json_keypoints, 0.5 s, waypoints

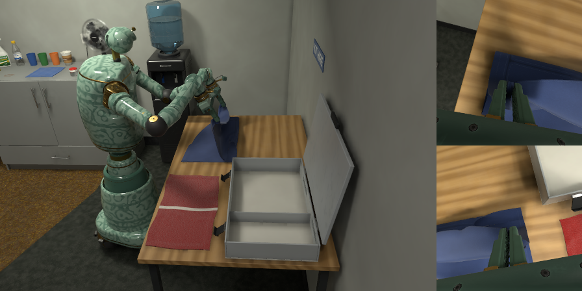R 546 -307 232, 46 -10 -88, -23 -97 -1, 4. L 639 79 129, 46 -10 -88, -22 -97 0, 11. Base. Camera 358 -1822 997, 11 85 -52, 99 -15 -5
{"right": {"points": [491.4, -295.2, 338.1, 549.2, -295.8, 232.3, 543.7, -319.0, 232.1]}, "left": {"points": [584.0, 91.2, 234.7, 635.3, 63.6, 128.6, 642.3, 94.1, 128.7]}, "base": [0.0, 0.0, 0.000]}

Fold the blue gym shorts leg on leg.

{"right": {"points": [459.0, -303.8, 316.4, 524.4, -291.9, 215.7, 520.5, -317.2, 213.4]}, "left": {"points": [565.6, 96.1, 216.2, 630.6, 67.8, 118.6, 636.3, 92.6, 118.5]}, "base": [-0.2, 0.0, 0.000]}
